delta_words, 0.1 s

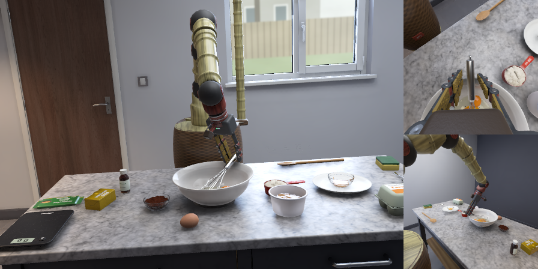R 93 378 1276, 26 89 36, 81 1 -59, 43. Camera 1401, -1 22 98, 100 6 0

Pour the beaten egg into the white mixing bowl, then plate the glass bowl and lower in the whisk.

R left 6 up 25 near 9 tipnear 1 open 6
